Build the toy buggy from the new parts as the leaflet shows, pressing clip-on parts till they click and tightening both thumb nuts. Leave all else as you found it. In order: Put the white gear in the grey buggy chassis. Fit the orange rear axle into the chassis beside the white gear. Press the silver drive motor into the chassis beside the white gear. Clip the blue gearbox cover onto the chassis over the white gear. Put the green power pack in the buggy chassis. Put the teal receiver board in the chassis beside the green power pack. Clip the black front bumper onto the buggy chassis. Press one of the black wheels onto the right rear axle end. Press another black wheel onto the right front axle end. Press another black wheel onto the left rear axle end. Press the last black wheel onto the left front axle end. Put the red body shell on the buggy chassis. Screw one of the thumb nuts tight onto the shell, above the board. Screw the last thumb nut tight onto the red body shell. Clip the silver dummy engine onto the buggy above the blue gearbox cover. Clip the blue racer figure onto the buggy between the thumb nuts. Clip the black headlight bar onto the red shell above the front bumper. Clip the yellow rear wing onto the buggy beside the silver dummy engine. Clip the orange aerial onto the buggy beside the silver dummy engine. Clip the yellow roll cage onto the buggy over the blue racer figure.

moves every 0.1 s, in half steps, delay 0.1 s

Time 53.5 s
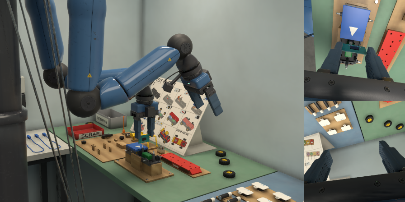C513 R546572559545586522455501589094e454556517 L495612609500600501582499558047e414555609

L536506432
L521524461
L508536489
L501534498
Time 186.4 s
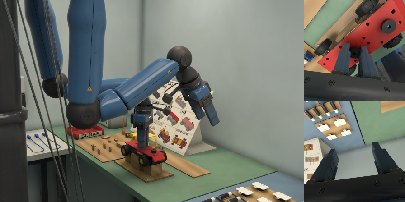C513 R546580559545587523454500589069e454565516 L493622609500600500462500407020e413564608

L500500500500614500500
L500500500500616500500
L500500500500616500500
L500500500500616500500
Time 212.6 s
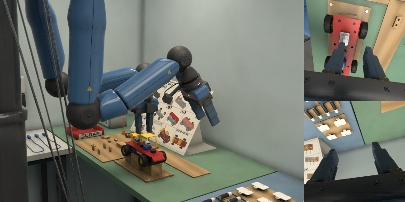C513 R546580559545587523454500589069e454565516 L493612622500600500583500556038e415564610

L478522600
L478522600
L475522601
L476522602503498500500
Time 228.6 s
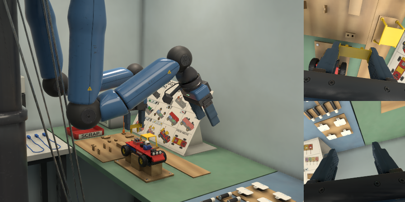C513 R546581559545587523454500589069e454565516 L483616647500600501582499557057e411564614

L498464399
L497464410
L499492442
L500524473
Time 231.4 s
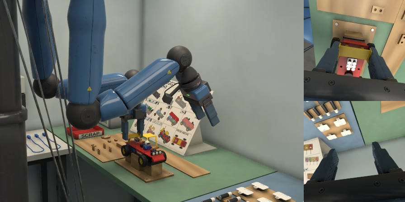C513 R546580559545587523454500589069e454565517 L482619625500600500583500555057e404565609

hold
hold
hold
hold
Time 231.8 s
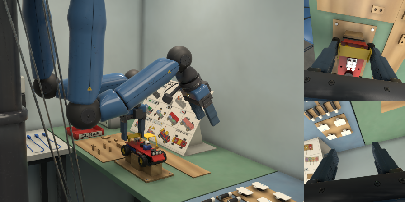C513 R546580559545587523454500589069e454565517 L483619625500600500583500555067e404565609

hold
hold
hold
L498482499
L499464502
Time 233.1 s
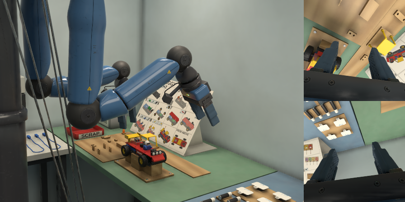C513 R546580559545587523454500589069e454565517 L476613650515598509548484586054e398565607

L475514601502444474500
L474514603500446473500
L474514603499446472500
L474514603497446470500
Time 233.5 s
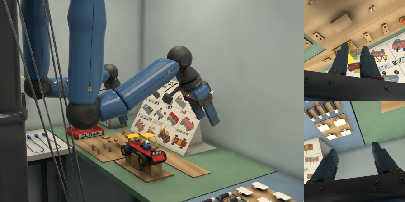C513 R546581559545587523454500589069e454565516 L471616672529594518504480598026e397565605

L474514603495448469500
L474512603494448468500
L475514601491450466500
L478514593489454467500
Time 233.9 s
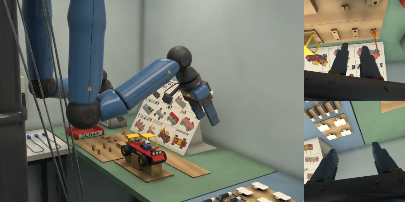C513 R546580559545587523454500589069e454565516 L465619695542587527462489592026e400565609

L490520570493470480500
L503526542497486490500
L507518518
hold
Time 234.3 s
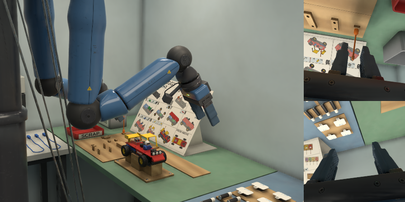C513 R546580559545587523454500589069e454565516 L464624708548582531444501583026e404565617

hold
hold
hold
hold
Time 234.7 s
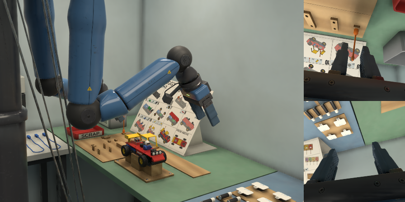C513 R546580559545587523454500589069e454565516 L464624708547582532444500583026e404565617

L508512506
L516526512
L518528513
L514522511
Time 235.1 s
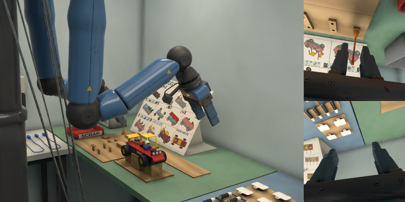C513 R546580559545587523454500589069e454565516 L466628710547582532444500583026e405564619

L506512505
hold
L498500499
L498500499500498500474
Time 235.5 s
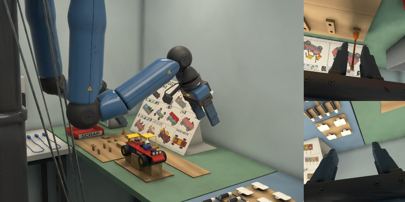C513 R546581559545587523454500589069e454565517 L468630711547582532444500583026e406564622

L500500500
hold
hold
hold
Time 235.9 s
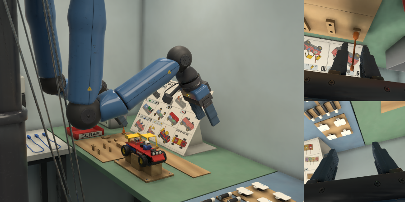C513 R546581559545587523454500589069e454565516 L468630711547582532443500582019e406564621

hold
hold
hold
hold
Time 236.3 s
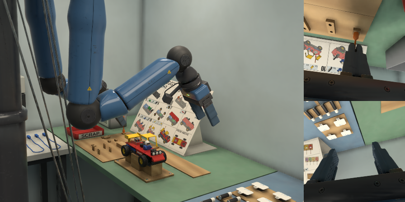C513 R546580559545587523454500589069e454565516 L468630711547582532443500582002e406564621

L500482500
L501464496
L506458479
L511458458
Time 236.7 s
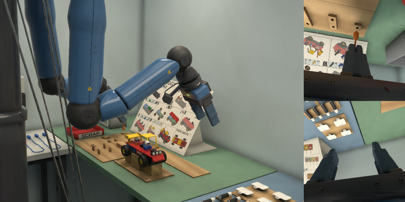C513 R546581559545587523454500589069e454565517 L468625710547582532443500582002e406564620

L517464433
L523470412
L524472404
L524472404
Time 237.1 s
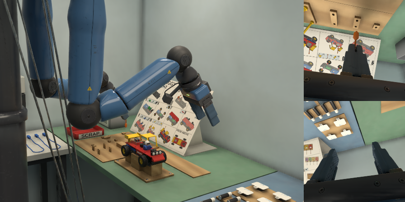C513 R546581559545587523455500589069e454565517 L472617694547582533443500582002e401565610

L526474405
L526474405
L523474405
L523474405
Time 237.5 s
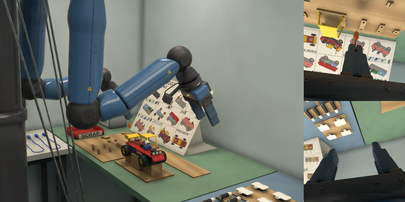C513 R546580559545587523454500589069e454565516 L477611672547582533443500582002e392564600

L526474405
L526474405
L526474405
L524474404
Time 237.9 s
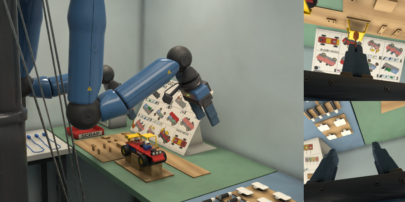C513 R546580559545587523454500589069e454565517 L482605651547582533443500582002e382563600

L526474405
L526476407
L522490420
L517508438500500500500
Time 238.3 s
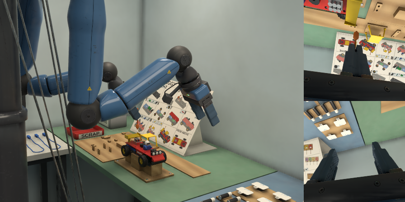C513 R546580559545587523454500589069e454565517 L487600630547582533443500582002e380563607

L511526466
L504534488
L501530498
L499522502
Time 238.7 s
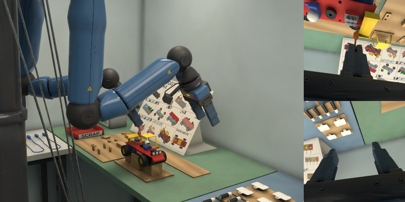C513 R546581559545587523454500589069e454565517 L489605624547582533443500582002e382563609

L499512502
hold
hold
hold
L500502500
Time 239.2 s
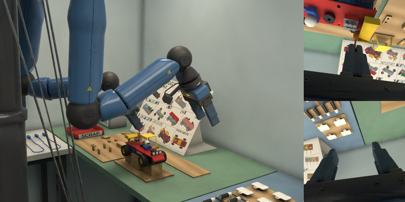C513 R546581559545587523454500589069e454565516 L489608624547582533443500582002e382563609

L500506500
L502510501500502500500
L502512501
L500510500
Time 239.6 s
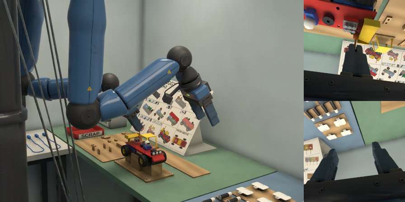C513 R546580559545587523454500589069e454565516 L489609624547582532444500583002e382563609

L500510500
L500510500
L500510500
L500510500
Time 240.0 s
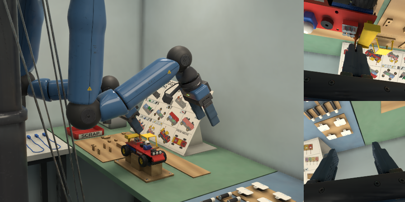C513 R546580559545587523454500589069e454565516 L489612624547582532444500583002e382563609

L500514500
hold
L502500501500500500500
hold
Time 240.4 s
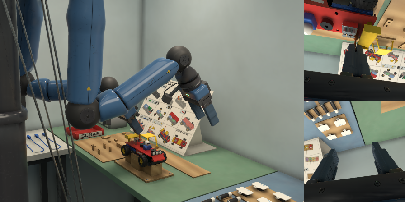C513 R546580558545586523454500589069e454565516 L489612624548581533444500583002e382563609

hold
hold
hold
hold
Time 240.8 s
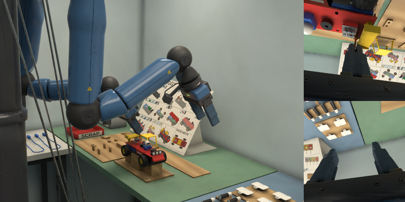C513 R546580559545587523454500589069e454565517 L489612624547582533444500583002e382563609

L502500501500500500520
hold
L500500500
hold
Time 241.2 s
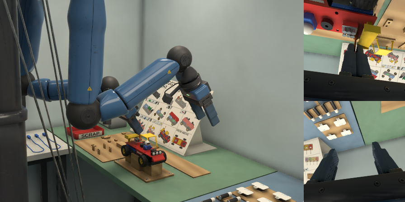C513 R546580559545587523454500589069e454565517 L489612624547582532444500583012e382563609

hold
L500500500
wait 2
L492486494
L484472488
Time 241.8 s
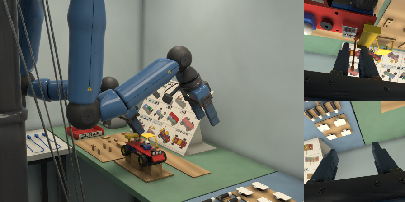C513 R546580559545587523454500589069e454565517 L489612624548582533444500583022e382563609

L480468487
L480466487
L480464487
L483464492500504503500
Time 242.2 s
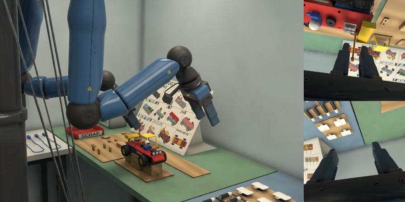C513 R546580559545587523454500589069e454565517 L485605622548582533444500583022e378562611

L497466520504520515500
L512468554509536529540
L522474574512548534540
L528484580511554536540
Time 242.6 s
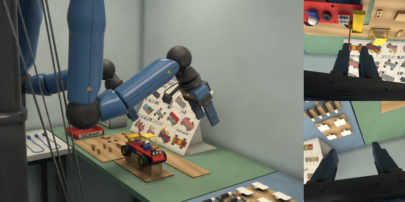C513 R546580559545587523454500589069e454565516 L484597626543586529457491590022e381563608

L530494587510558537540
L529500591507562538534
L527518587504566535500
L526540582502568534500
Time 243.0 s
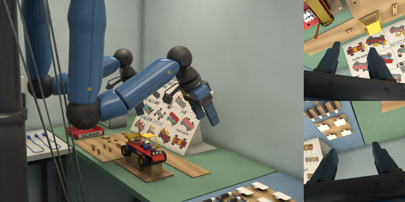C513 R546580559545587523454500589069e454565516 L491596645528594519504479598062e402565609

L521562568499568532500
L517578555496568529500
L513584547495568526500
L512582541493564522500
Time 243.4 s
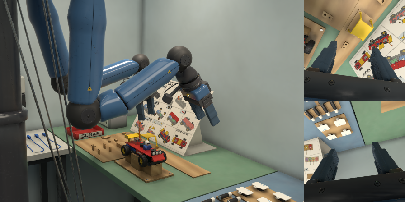C513 R546580559545587523454500589069e454565517 L496609661511599506557489581067e420562619

L509570529494544515500
L505554514498520506500
L500530503500508500500
L498510499
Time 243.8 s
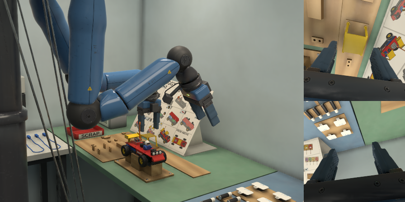C513 R546581559545587523454500589069e454565517 L498624668500600499581500558067e430558626

hold
hold
L500512500
L500524500
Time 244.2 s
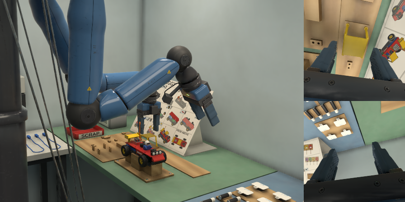C513 R546580559545587523454500589069e454565516 L498626668500600500582500557067e430558626

L500528500
L500526500
L498522499
L501520498
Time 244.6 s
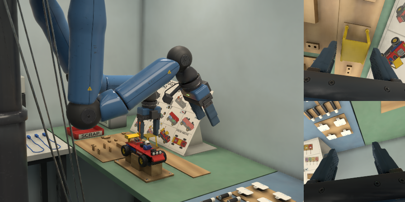C513 R546581559545587523454500589069e454565517 L498632668500600500582500557067e431558627

L501512498
hold
hold
L497500500502500501460
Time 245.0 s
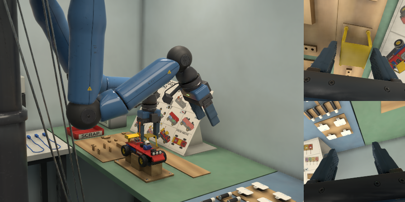C513 R546581559545587523454500589069e454565516 L498634668500600500582500557067e431558627

L497500500502500501460
L500500500500500500460
hold
L500498500500500500460
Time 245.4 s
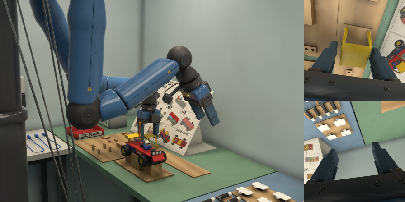C513 R546580559545587523454500589069e454565516 L498634668500600500582500557058e431558627

L500498500500500500460
L500500500500500500490
L500500500500500500490
L500500500500500500490
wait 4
L500482500
